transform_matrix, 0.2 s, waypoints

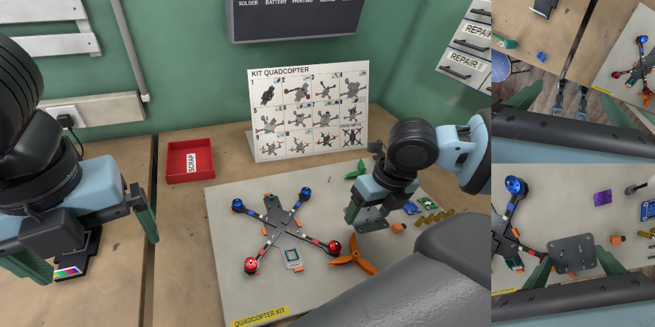R 329 -422 915, 1 0 -100, -21 -98 0, 81. L 359 68 1097, 0 0 -100, 0 -100 0, 110. Base. Head -25 43. Camera 163 -35 1370, 66 -31 -68, -42 -91 0
right matrix: 0.979 -0.206 0.005 0.329 -0.206 -0.979 -0.001 -0.422 0.005 0.000 -1.000 0.915; gripper: 0.081
left matrix: 1.000 0.002 0.003 0.359 0.002 -1.000 0.000 0.068 0.003 0.000 -1.000 1.097; gripper: 0.110
base: 0.000 0.000 0.000
head: -0.435 0.752

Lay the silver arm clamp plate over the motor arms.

right matrix: 0.977 -0.214 0.005 0.357 -0.214 -0.977 -0.001 -0.373 0.005 0.000 -1.000 0.914; gripper: 0.071
left matrix: 1.000 0.002 0.002 0.359 0.002 -1.000 -0.001 0.068 0.002 0.001 -1.000 1.097
